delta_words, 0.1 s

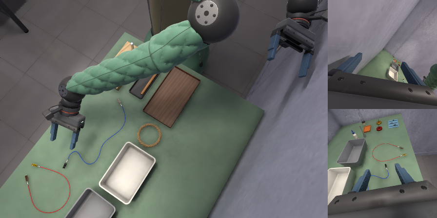R -371 854 137, -31 59 -74, -92 0 39, 70. L 353 621 322, -32 8 -94, -89 -37 27, 110. Camera 997, -1 96 29, 100 1 0

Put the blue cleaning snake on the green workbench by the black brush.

R right 1 up 3 away 2 tipaway 0 L near 1 tipaway 0
